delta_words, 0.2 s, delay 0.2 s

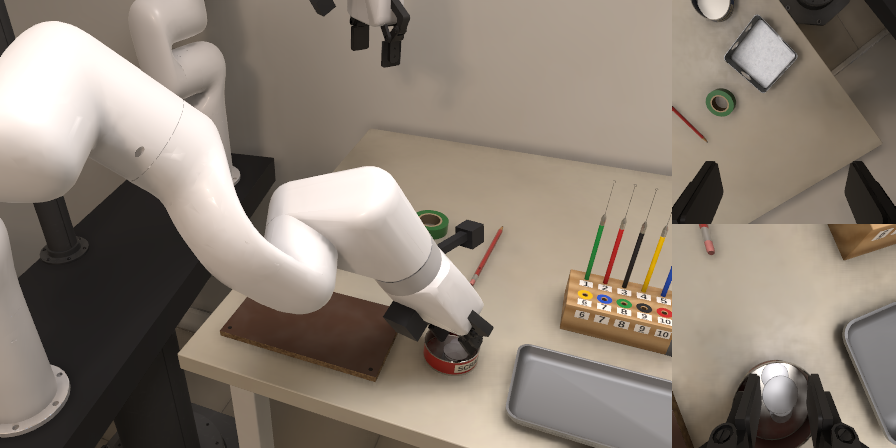R 143 521 546, 46 86 24, 69 -18 -70, 36. L 60 296 951, 0 100 -1, -46 1 89, 89. Camera 566, 0 55 83, 100 1 0

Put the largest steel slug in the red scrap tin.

R left 10 up 37 tipaway 0 close 1 L right 0
